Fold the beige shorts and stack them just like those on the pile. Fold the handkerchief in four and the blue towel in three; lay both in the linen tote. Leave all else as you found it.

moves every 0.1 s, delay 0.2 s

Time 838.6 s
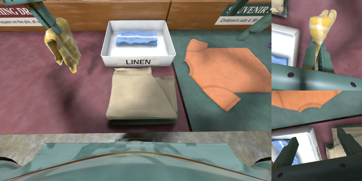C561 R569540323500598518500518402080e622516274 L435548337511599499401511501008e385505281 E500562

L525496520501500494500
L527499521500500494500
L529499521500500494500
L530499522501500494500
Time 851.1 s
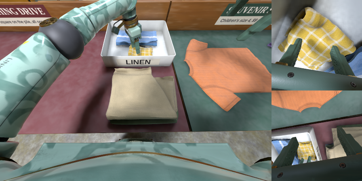C561 R569540323500598518500518402080e622515274 L501595369516599496468510594060e453541310 E500562

L500508500505517502500
L499507501505517503500
L499506500504516503500e500500500
L500503500502510501500
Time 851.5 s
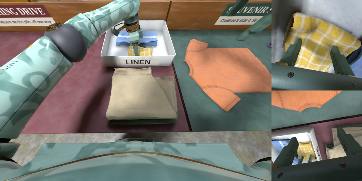C561 R569540323500598518500518402080e622515274 L501599370512599498493503600060e454543310 E500562

L499501500501503500500
hold
hold
hold
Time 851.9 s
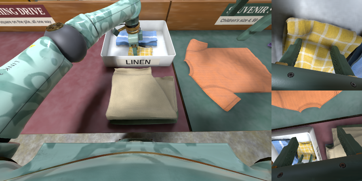C561 R569540323500598518500518402080e622515274 L501600370511599500501500600060e453543310 E500562

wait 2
L500500499
hold
L500501500
hold
L499500499
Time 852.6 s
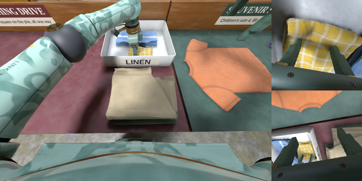C561 R569540323500598518500518402080e622515274 L501600370511599500501500600060e453543310 E500562

L497500499
L495501499
L494501500
L495500500
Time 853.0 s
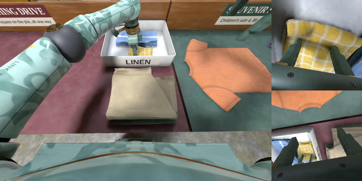C561 R569540323500598518500518402080e622515274 L500601370511599500501500600060e452543310 E500562

L496500499
L496500499
L495500499
L495500499
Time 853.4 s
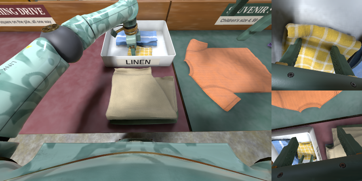C561 R569540323500598518500518402080e622515274 L498601370511599500501500600060e449544311 E500562

L495500499
L497500500
hold
hold
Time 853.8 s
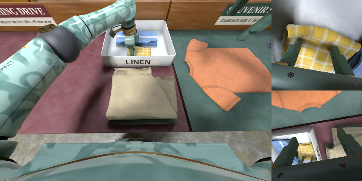C561 R569540323500598518500518402080e622515274 L496601370511599500501500600060e447544311 E500562

hold
L500500499
L500501499
hold
L500501499
L500501499
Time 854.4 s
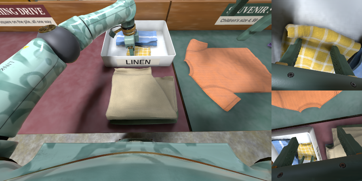C561 R569540323500598518500518402080e622515274 L496602370511599500501500600060e447544311 E500562

L500502500
hold
L500501499
L500501499
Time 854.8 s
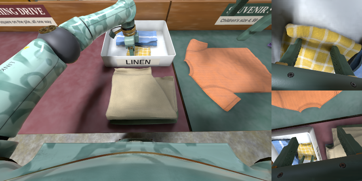C561 R569540323500598518500518402080e622515274 L496603370511599499501500600060e448545311 E500562

hold
L499501500
L497502500
L495501499
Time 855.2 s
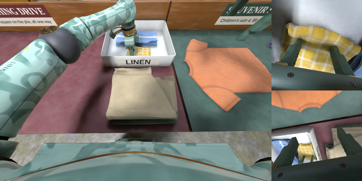C561 R569540323500598518500518402080e622515274 L496603370511599500501500600060e448545311 E500562

L494501499
L494502500
L495502500
L495502500
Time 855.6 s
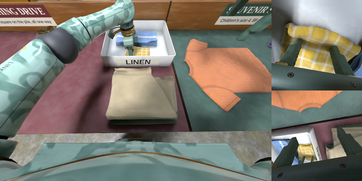C561 R569540323500598518500518402080e622515274 L494603370511599500501500600060e445545311 E500562

L494502500
L493502499
L494502499
L496502500
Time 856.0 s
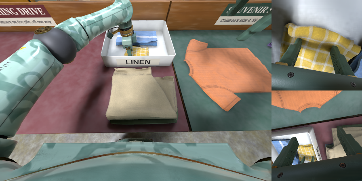C561 R569540323500598518500518402080e622515274 L492603370511599500501500600060e443545311 E500562

L497502500
hold
hold
hold
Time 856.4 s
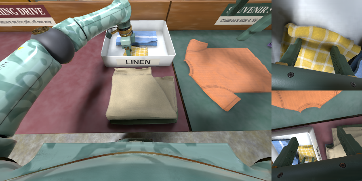C561 R569540323500598518500518402080e622515274 L491603370511599500501500600060e442545311 E500562

L499496500
L499490500
L499483500
L500480499500499500490
L500485499499493500476
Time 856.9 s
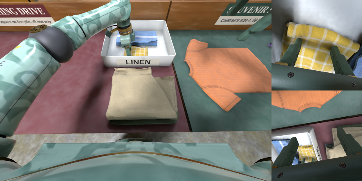C561 R569540323500598518500518402080e622515273 L491599370511599500501500600060e442543311 E500562

L500492499498486500500
L500496499497483499500
L500496499497483499500
L500496499498482499500
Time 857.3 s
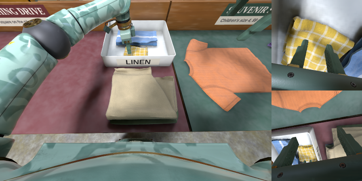C561 R569540323500598518500518402080e622515273 L491595369512599499485503599036e442541311 E500562

L500495500498482499500
L500495500497483499500
L500495499497483499500
L500494499498483499500
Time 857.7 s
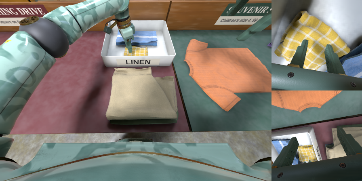C561 R569540323500598518500518402080e622515274 L491593370513599498460507591036e442540312 E500562

L498494499498483499500
L498494499497483499500
L498494499497482499500
L498494500497482499500
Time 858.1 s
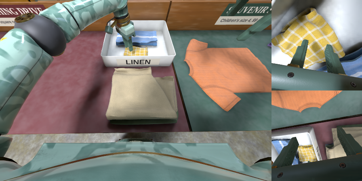C561 R569540323500598518500518402080e622515273 L491591369515599498436512576036e440538312 E500562

L498494500497483499500e496492499
L497495499497483499500
L497495499498483500500
L496498499498483500500
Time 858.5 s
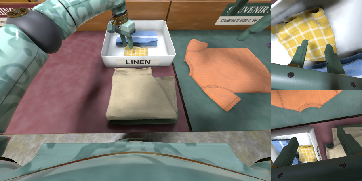C561 R569540323500598518500518402080e622515273 L490589370517599498420515558036e438535312 E500562

L496500500497482499500
L497501500497482498500
L498502500498483499500
L499503499498483499500
